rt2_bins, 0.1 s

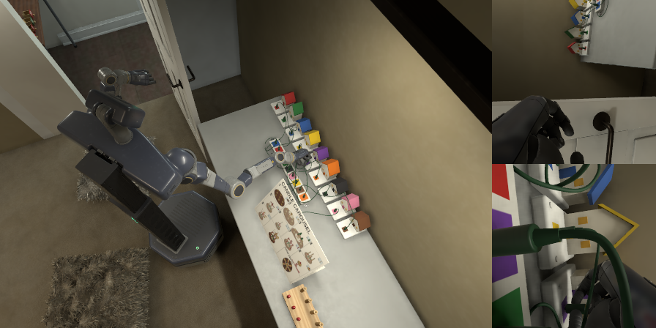R 609 -568 31, 13 -68 -72, 98 -3 20, 0, tips 15 37 105, 18 58 110, 7 45 63, -10 43 56, -22 41 51. L 419 331 353, 55 32 -77, -50 87 0, 12, tips 17 -28 107, 17 -66 108, 6 -43 75, -10 -40 66, -21 -39 59. Base. Camera -221 -742 1607, 36 26 -89, 54 -84 -3

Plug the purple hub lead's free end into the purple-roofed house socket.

0 128 128 128 128 128 128 255 128 128 128 128 128 128 128 128 128 128 128 128 128 128 128 128 128 128 128 128 128 225 128 128 128 128 128 128 128 128 128 128 128 128 128 128 128 128 128 128
